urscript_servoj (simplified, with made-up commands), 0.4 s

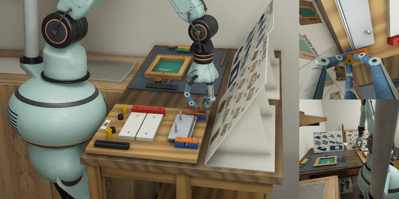R joints 50 30 112 8 35 -144, 287 -359 71, 0 0 -100, 4 100 0, 20, tips 0 -17 146, 16 10 146, -16 9 146. Torso joints 304. Base. Camera -561 -1524 766, 44 79 -42, 86 -50 -3
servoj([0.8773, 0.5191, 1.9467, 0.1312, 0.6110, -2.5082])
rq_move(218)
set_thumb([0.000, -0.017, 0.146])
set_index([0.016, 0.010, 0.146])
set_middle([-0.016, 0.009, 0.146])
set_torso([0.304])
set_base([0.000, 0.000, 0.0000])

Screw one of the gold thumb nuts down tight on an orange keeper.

servoj([0.8770, 0.5290, 1.9480, 0.1355, 0.6003, -2.8479])
rq_move(245)
set_thumb([0.000, -0.005, 0.141])
set_index([0.001, 0.000, 0.138])
set_middle([-0.002, 0.001, 0.138])
set_base([0.000, 0.000, 0.0003])
